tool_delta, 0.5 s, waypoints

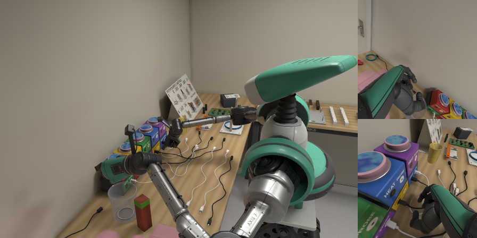R -113 829 1346, -50 86 -6, 30 25 92, 12, tips 17 28 107, 17 67 108, 7 43 73, -10 40 65, -22 40 58. L -246 538 795, -20 46 86, 93 -17 31, 15, tips 18 -26 107, 17 -68 107, 6 -43 74, -10 -40 67, -21 -39 60. Base. Camera 895, -2 43 90, 100 4 0

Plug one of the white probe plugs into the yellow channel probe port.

R410383465521492439503t500498500i500501500m500500501r500500501l501499502 L500500500500500500501t500500500i500500500m500501500r500500500l500499500 B500500500
